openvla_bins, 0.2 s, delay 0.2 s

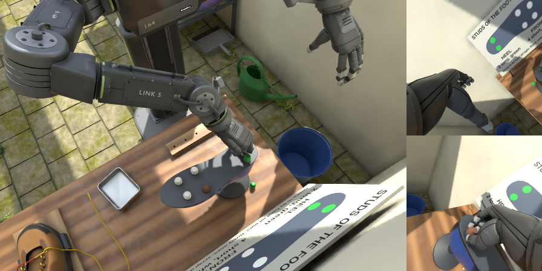R 86 25 730, 2 43 90, 88 41 -21, 10, tips 13 29 104, 20 53 105, 5 51 104, -8 35 48, -18 34 43. L 260 -151 609, 3 44 90, -52 -76 39, 81, tips 13 10 103, 18 -89 104, 3 -90 105, -11 -90 102, -24 -88 86. Base. Camera 864, -4 -44 -90

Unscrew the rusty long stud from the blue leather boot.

127 129 128 125 96 61 0 128 128 128 128 127 128 128 128 128 127 129 127 128 128 128 128 128 128 128 128 128 255 128 128 128 128 128 128 128 128 128 128 128 128 128 128 128 128 128 128
